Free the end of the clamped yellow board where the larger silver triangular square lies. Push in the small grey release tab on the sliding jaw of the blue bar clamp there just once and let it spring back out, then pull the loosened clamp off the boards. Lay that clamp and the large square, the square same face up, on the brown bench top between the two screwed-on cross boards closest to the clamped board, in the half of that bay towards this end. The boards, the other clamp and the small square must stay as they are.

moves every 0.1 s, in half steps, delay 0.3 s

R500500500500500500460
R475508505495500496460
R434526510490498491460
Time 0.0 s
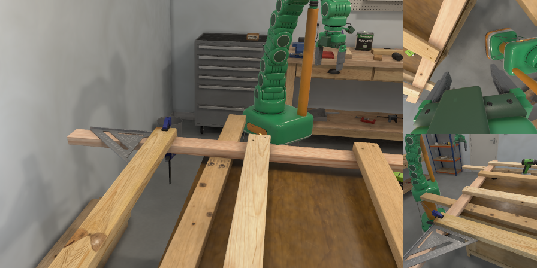C523 R627598643500600501444499583093e612523708

R410536513485498487460
R405538515483498486460
R404536517485498489460
R403538514485498489472
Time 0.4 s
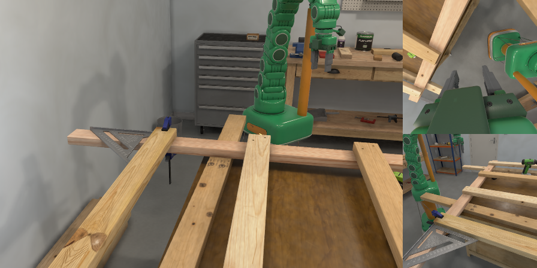C523 R615603645506600494443508582043e600523715

R405536513483498488500
R405538515483498488500
R402538516485498489500e389532544
R403534514485498489500
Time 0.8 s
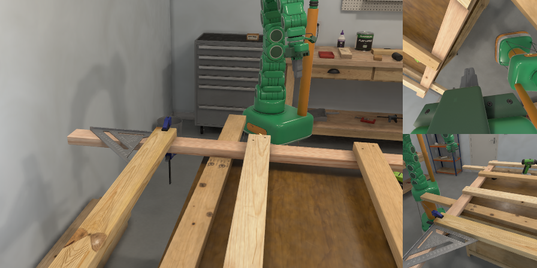C523 R591612649518597481443526578000e578525725

R403534514485498489500
R402538516485498489500
R404538517485498489500
R403536514485500489500
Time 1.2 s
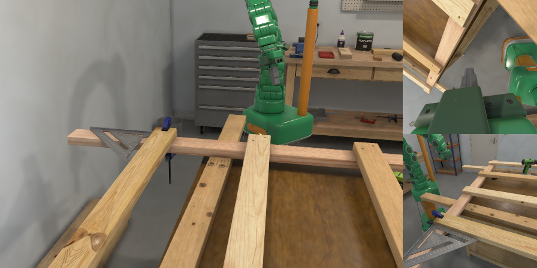C523 R573620651526592472445539574000e554533735

R403536514485500487500
R402536516485498487500
R401536518485498489500
R402538516485498489500
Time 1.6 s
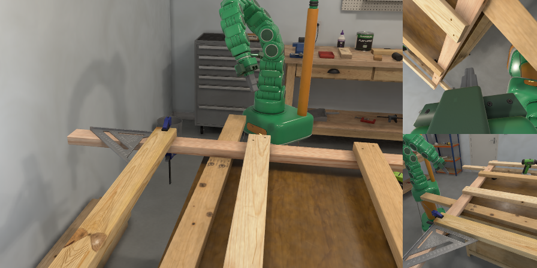C523 R552628655536585461449553568000e532547745

R403538514487498489500e437556526
R405538515487498489500e446536512
R404536517485498487500e445534507
R404536517485498487500e442538502
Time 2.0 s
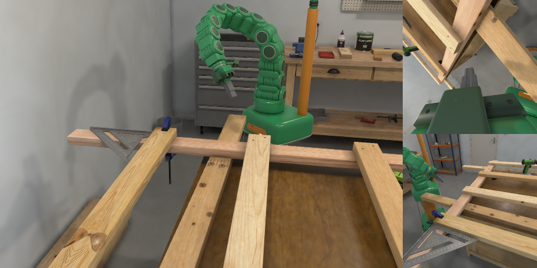C523 R528637659546574451454567558000e514563754

R405536515487498489500e445538495
R405536515487498489500e444548492
R405534515485498489500e446560493
R411534515485498489500
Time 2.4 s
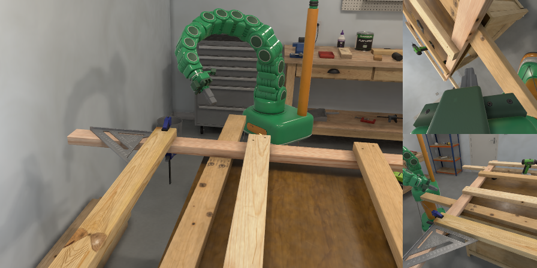C523 R510644662553564445460576550000e502572755

R422532512489498490500
R434526510490498491500
R443524507492498493500
R448520506492498493500
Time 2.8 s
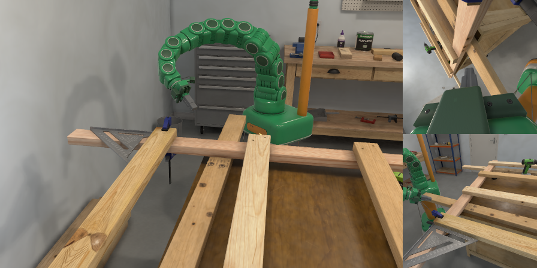C523 R488652666560552439467586540000e491585753

R450520505492498493500e472538463
R453516503494498494500e466532468
R454518504494498494500e463534471
R456520505492498493500e461540477
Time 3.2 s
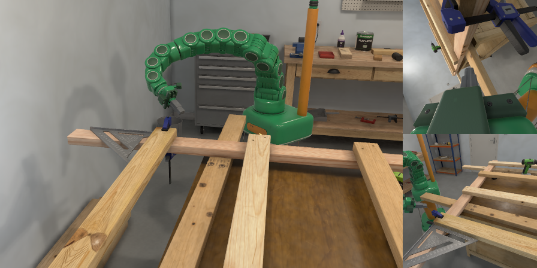C523 R477656668562545436471589534000e485595745

R456526500492500493500e456544481
R458534499490498491500e451550484
R459538497490498491500e447554487
R463544492490500492500e446556491
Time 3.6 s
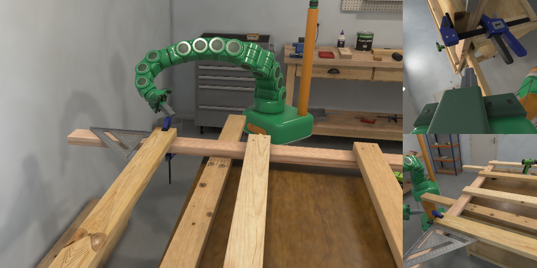C523 R466661669565538434475593529000e476604740

R469554486488500492500e446562493
R471558484489498490500e446568493
R475564481489498490500e447576493
R478568478489500490500e453584495
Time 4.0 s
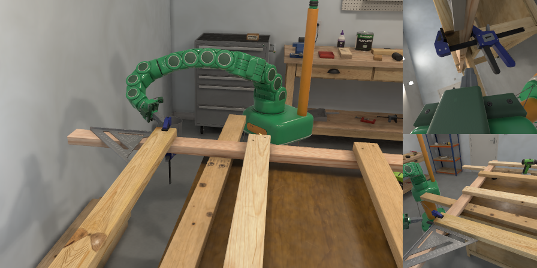C523 R457673667569526432483596520000e464617737

R478566476489500490500e459590497
R481564475490500492500e466596500
R482558473492500493500e474598502
R488554467492500493500e481600500
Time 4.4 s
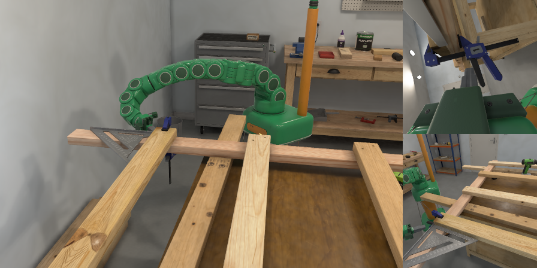C523 R453687662572515432490599511000e453636736

R493546458493500496500e492594491
R498534447495502496500e502582482
R506522437e508560469
R506510449500502500500
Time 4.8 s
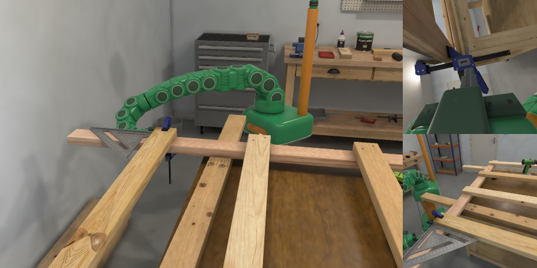C523 R450699654573507432495600505000e449659735

R502504473
hold
hold
hold
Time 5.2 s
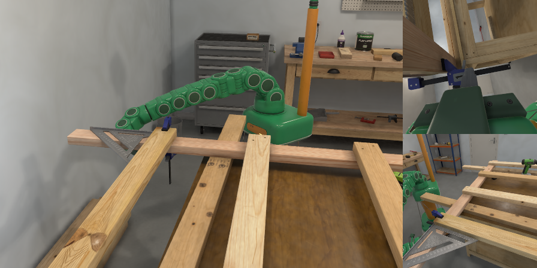C523 R452701646573506432495600504000e450669730

hold
R515502480500498500500
R532506460500496500500
R538508456500496500500
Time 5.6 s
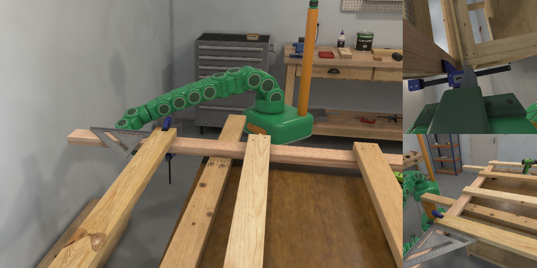C523 R451701645572507431495600505000e450668730

R534506461500496500500
R532504466
R530502474
R523498482
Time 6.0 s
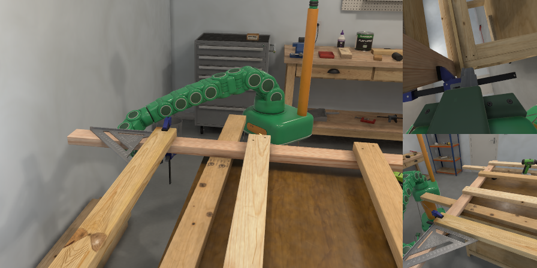C523 R458703637574506434495600504000e453668723

R518496485
R509492490
R501486496
R497482501
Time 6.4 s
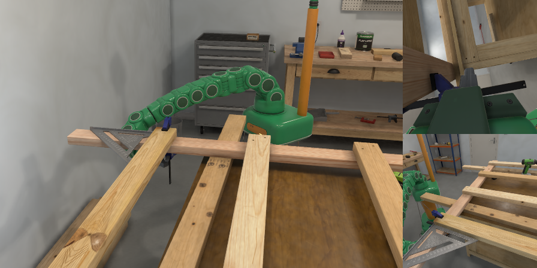C523 R464702632575506434495600504000e455665719

R499480502
R499478502
R499482504
R499496504
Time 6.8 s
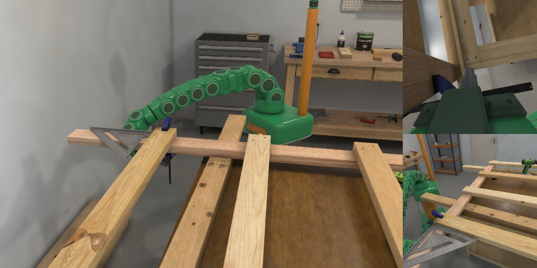C523 R464700631575507434495600505000e455661718

R499512504
R496518505
R491516508
R477508518
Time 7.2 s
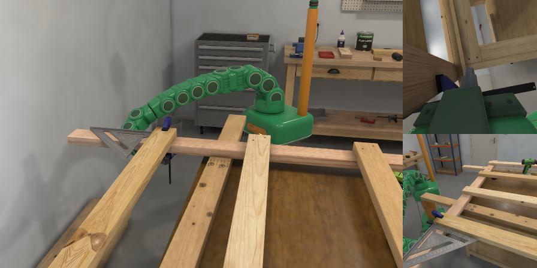C523 R464701632575507434495600505000e455661718

R465502529
R464500534
R466500533
R479498520
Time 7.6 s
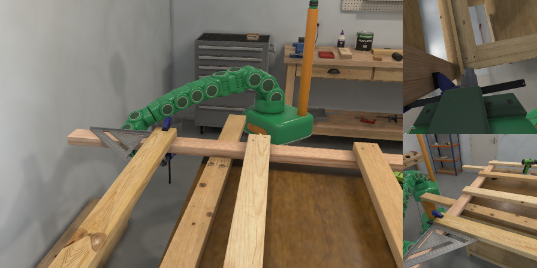C523 R459702636575507434495600505000e453667721

hold
hold
R500500500
R499498502499500502540
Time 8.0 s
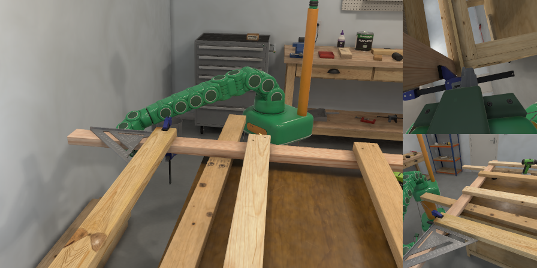C523 R455702640575507434495600505000e452671725

R499488510501502511540e492454516
R498480520499504521538
R498474527500504527500
R499474529501502530500
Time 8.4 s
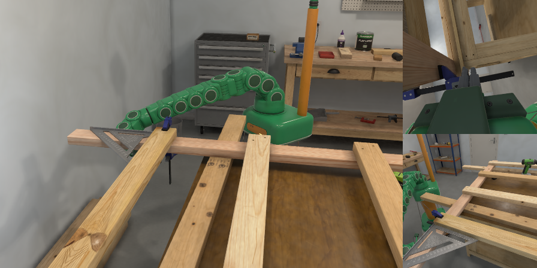C523 R455701640574509433492600505021e451668726

R499474529503502530500
R498472531502504532500
R496470532501504534500
R500470532502504532500
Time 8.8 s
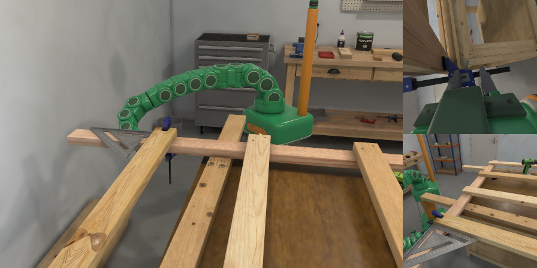C523 R455696647569524432471596505044e452644731

R500468527500504534500
R505470518500502534500
R506470513501504534500
R513468506501504534500
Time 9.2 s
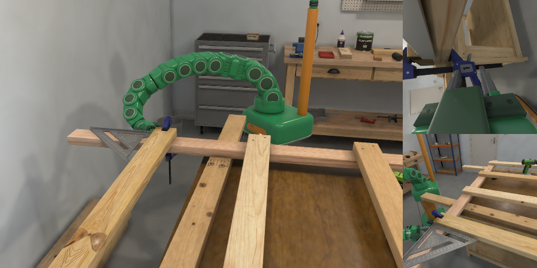C523 R454689653558540429448585506044e459621734

R512470502501504534500
R514472502501504534500
R512470502501504536500
R515468501501504536500
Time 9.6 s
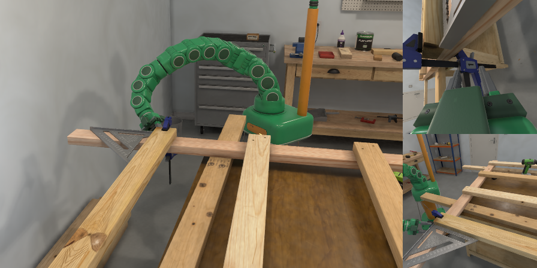C523 R456683655543554428429569509044e471601730

R515468501501504536500e580436469
R515466499501504536500e582442468
R513472498501504534500
R516476490501504534500
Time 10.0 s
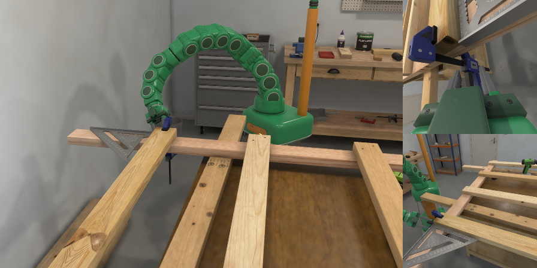C523 R460676656522564426411544512044e488585724

R520484483501504536500
R522490478501506536500
R522496471500506532500
R520504471502504526500
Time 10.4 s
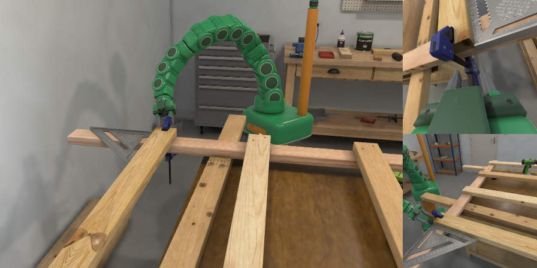C523 R463671654501567426403519515044e504575718

R512510470502502520500
R506520470501500511500
R497524470
R496520473
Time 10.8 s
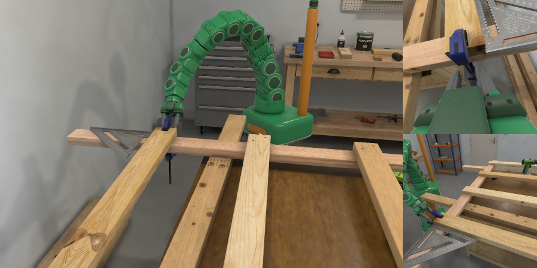C523 R466672649488567427402502518044e514573712

R498510487
hold
hold
R500500500500502500460
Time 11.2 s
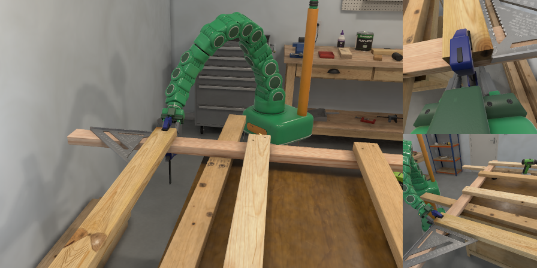C523 R466676644487567427402500518044e512577708

R500500500500500500460
R500498500500500500464
hold
hold
hold
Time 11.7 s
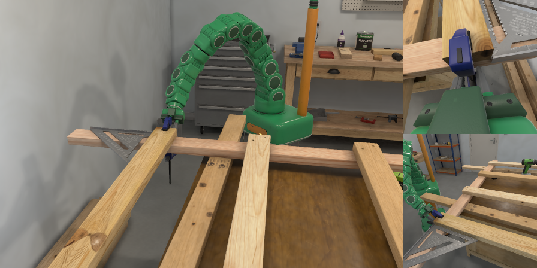C523 R465676644487567427402500518009e512577708

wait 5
R500498500
hold
hold
R501498504500500500511
R502498507
hold
hold
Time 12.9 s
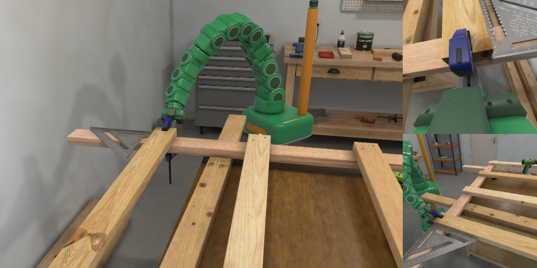C523 R466676644487567427402500518009e512577708

hold
hold
hold
R500500500500500500480
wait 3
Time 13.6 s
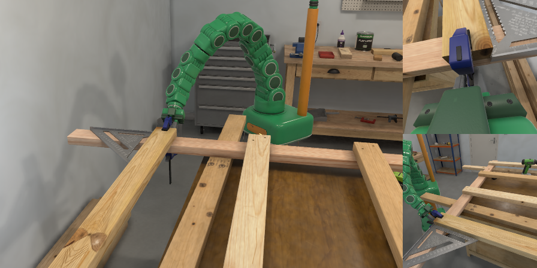C523 R466676645487567427402500518020e513576708

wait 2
R502496507
R503496516
R505494529
R506496540e509492518
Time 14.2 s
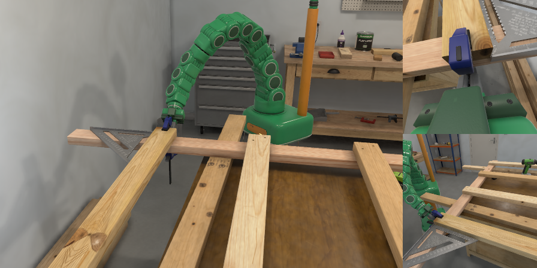C523 R466676645487567427402500518009e513576709

R507496549
R507494555
R509488556
R510476554500500500500
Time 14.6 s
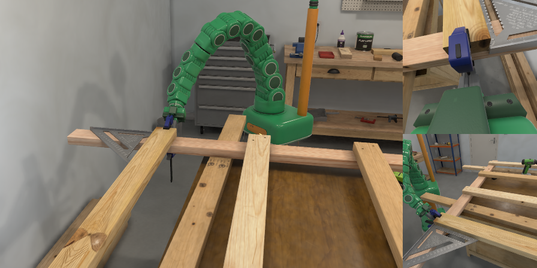C523 R467676653487567427402500518005e514575712

R515450539503502499500
R517424525507504498500
R522410509515510494500
R527404496520518492500e605440469
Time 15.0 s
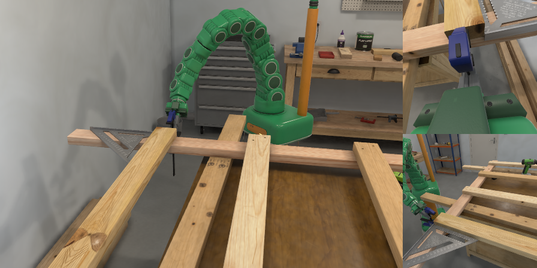C523 R470673663487567427402501519005e518569719

R527400488522520490500e616452454
R529402488522520490500e607466455
R529402488522522490500e598476458
R529410488520520492500
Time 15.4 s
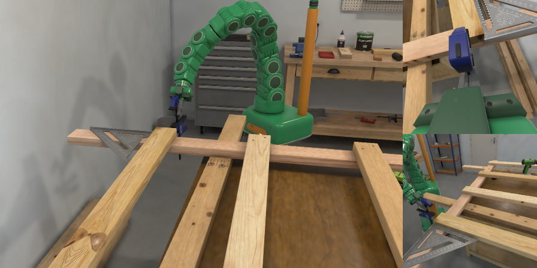C523 R475653665484577438404503528005e540556713

R516446495512512496500
hold
R499496497500500500500
R501496498
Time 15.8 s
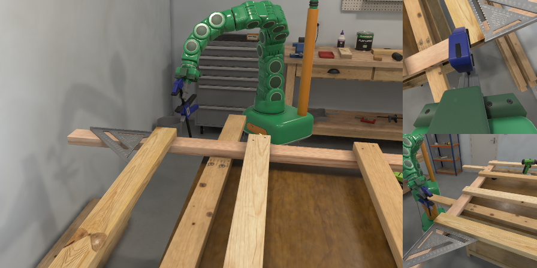C523 R481634663482587454410504543005e556552706

hold
R504492495498502499500
R523476468501514492500
R547456440501526485500
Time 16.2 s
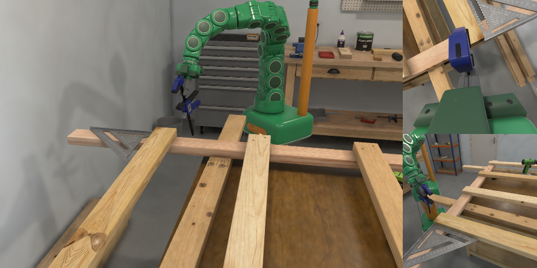C523 R481633663482587455410503543005e556552706

R558448426499530483500
R557448424499530483500e542502469
R557448424499530483500e531498475
R557450424499530483500e518480485
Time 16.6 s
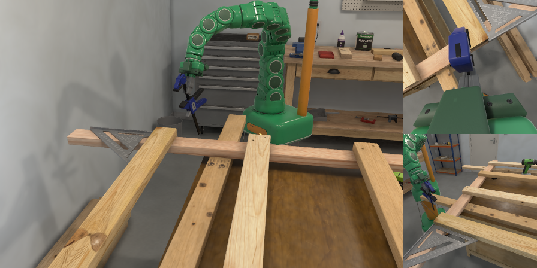C523 R489626651483589458419511558005e564552701

R557446424497532482500e508474488
R556446426497532482500
R553448427499530483500
R551452428497528484500
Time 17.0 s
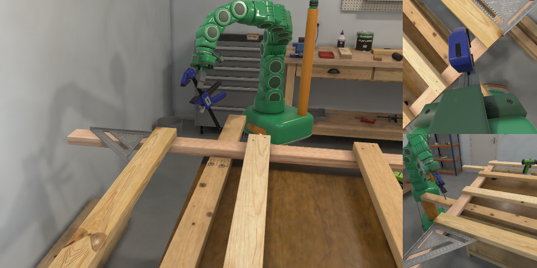C523 R501615634485592463437520575005e569549696

R551464426495528484500
R553478421492528485500
R553500414486526485500
R551520414482524486500
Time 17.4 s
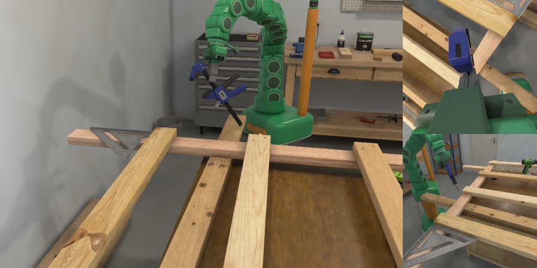C523 R512606620487593465456526586005e566547693

R554530412482524486500
R552536412482526486500
R551534409481524487500e502546467
R553534410481524487500e498548468
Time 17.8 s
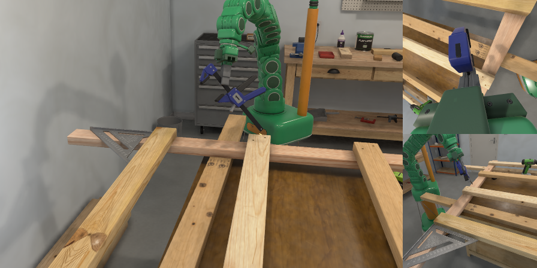C523 R524608601490590459477538589005e565552687

R553536410480524485500e499548464
R550536411480524485500e505544459
R548532412479524487500e512540456
R547530414481524487500
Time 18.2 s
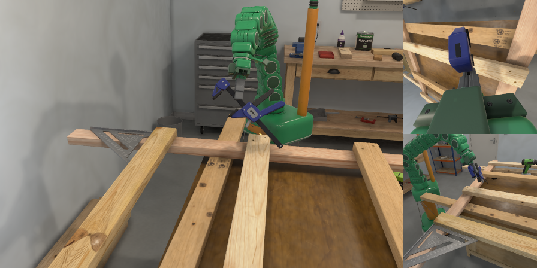C523 R536617579489584448502553585005e564562680

R546530418483522488500
R545530420482520490500
R544532422482522490500
R544530422482522490500
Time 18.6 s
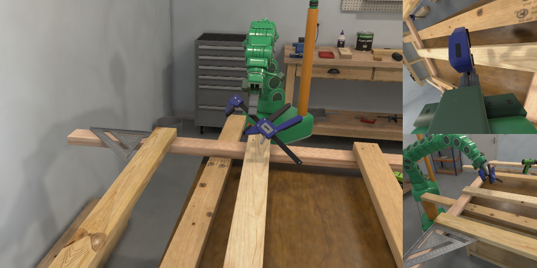C523 R547624561486578439521563575005e568570669

R544532422482522490500
R545532428484518492500e524554447
R541528433485516495500e520556452
R540528437485516495500e528554452
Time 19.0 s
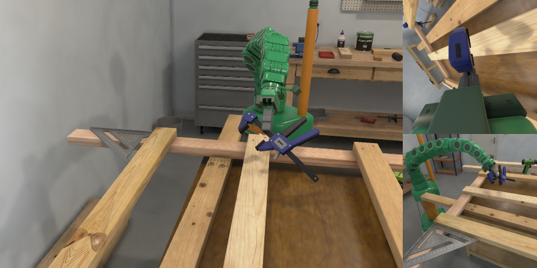C523 R556632543481571433538569562005e574578656

R541526440483514501500e538554454
R542530442484514503500
R541528446485512506500
R535530452489510507500
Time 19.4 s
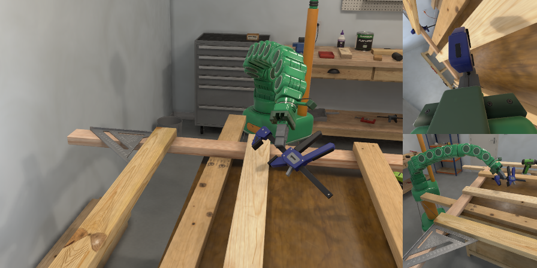C523 R565638529474565428547574549005e579590646

R535524457489510507500
R533526458489510507500
R527532456489508507500
R522540459490508505500
